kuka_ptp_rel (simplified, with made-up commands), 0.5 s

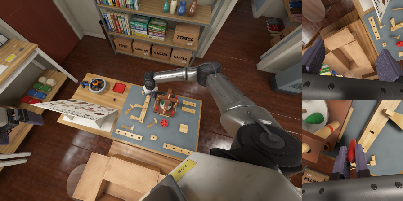R joints 58 41 -87 89 75 -78 -116, 478 -226 126, -19 3 -98, 25 97 -2, 13. L joints 104 57 -91 111 101 -98 55, 475 287 502, 0 0 -100, 0 -100 0, 94. Torso joints 670. Base. Head -35 68. Camera 207 -33 834, 31 -22 -93, -57 -82 0

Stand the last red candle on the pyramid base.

R: PTP_REL {A1 -1.00, A2 6.32, A3 -0.63, A4 -1.63, A5 0.04, A6 3.44, A7 -14.78}
R: GRIP(0.0)
L: PTP_REL {A1 0.07, A2 -0.02, A3 0.03, A4 -0.09, A5 0.04, A6 -0.09, A7 -0.06}
